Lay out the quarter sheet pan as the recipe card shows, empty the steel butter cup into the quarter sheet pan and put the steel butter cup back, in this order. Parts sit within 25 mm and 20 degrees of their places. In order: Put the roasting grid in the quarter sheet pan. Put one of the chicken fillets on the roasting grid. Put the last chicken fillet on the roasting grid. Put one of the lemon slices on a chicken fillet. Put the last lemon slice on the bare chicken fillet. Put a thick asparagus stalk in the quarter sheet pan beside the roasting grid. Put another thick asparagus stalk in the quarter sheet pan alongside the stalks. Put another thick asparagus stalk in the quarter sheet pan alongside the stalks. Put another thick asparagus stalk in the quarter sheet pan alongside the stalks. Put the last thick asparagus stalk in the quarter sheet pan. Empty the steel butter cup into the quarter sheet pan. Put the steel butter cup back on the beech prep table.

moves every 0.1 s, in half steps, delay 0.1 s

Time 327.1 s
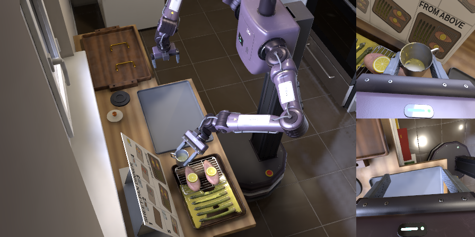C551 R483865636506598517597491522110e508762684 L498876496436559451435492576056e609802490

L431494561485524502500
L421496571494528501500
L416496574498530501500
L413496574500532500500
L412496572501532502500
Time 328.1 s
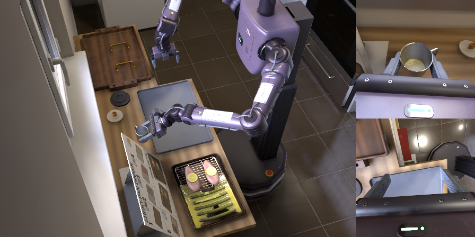C551 R483865636506598517597491522110e508762684 L451876530417554487485501599056e574814499

L402500543503530501500
L404508542501532502500
L418524538500530500500
L436540530500526500500
L460550519500520500500
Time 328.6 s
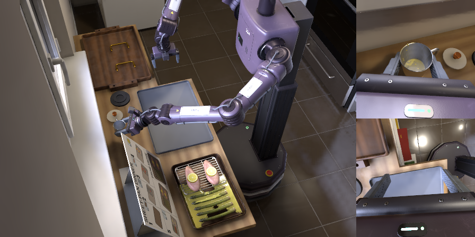C551 R483865636506598517597491522110e508762684 L425880542417555511514500599056e554816514

L481552511500514500500
L496540505500508500500
L503530501500502500522
L503514498
hold
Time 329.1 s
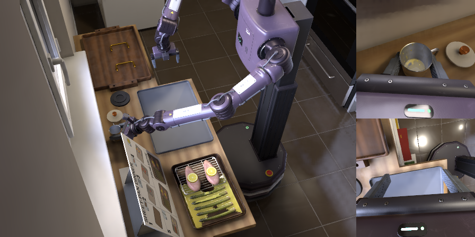C551 R483865636506598517597491522110e508762684 L420892544418554519523500597056e547822527

hold
hold
hold
hold
hold
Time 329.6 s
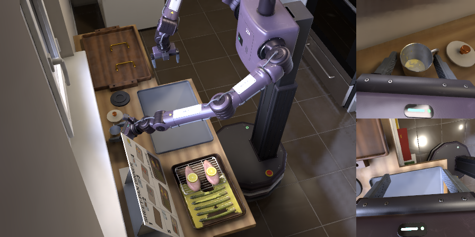C551 R483865636506598517597491522110e508762684 L420892544418554519523500597078e547822527

hold
L505498501
L507498500
L508498498
hold
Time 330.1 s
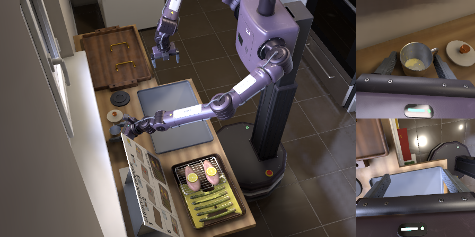C551 R483865636506598517597491522110e508762684 L420892544418555519523500597078e547822527

hold
hold
L512480500
L524462498
L539442491
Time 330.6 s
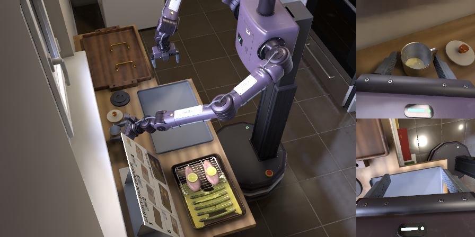C551 R482865636506598517597491522110e508762684 L422890543418555519522500597078e548821525

L550432490500502500532
L560428493
L567430496
L571436498e555464447
L570442501e553466455
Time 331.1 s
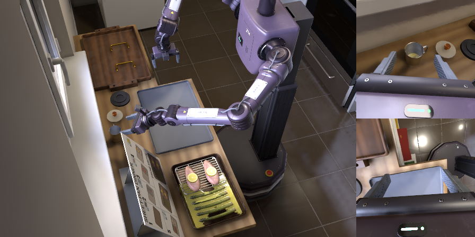C551 R483865636506598517597491522110e508762684 L437872541418555519523500597087e562812506

L559456503
L545468502
L524480502
hold
hold
